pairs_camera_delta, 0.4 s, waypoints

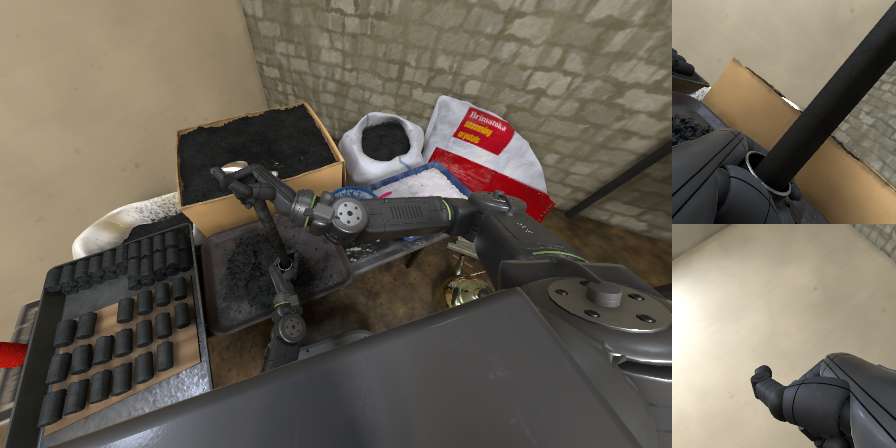R -179 -43 336, -91 31 -27, -35 -92 15, 0, tips 51 56 84, 17 35 53, 5 32 56, -8 26 53, -19 22 62. L -121 87 642, 44 -68 58, 89 41 -20, 0, tips 14 -32 102, 19 -44 104, 3 -42 103, -10 -42 102, -23 -50 92. Base. Camera 682, 0 -55 -84

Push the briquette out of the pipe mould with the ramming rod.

R: position x=+13 y=-17 z=+26 rotation rx=+0.6 ry=+0.1 rz=-0.1 thumb thumb_x=+0 thumb_y=+0 thumb_z=+0 index index_x=+0 index_y=+1 index_z=+0 middle middle_x=-1 middle_y=+2 middle_z=-5 ring ring_x=+0 ring_y=+1 ring_z=+0 little little_x=+0 little_y=+0 little_z=+0 | L: position x=+13 y=-15 z=+28 rotation rx=+0.0 ry=+0.0 rz=+0.1 thumb thumb_x=+1 thumb_y=-15 thumb_z=-5 index index_x=-2 index_y=+8 index_z=-3 middle middle_x=+0 middle_y=+0 middle_z=+0 ring ring_x=+0 ring_y=+0 ring_z=+0 little little_x=+0 little_y=+2 little_z=+0 | base forward=+0 left=+0 turn_left=+0.0
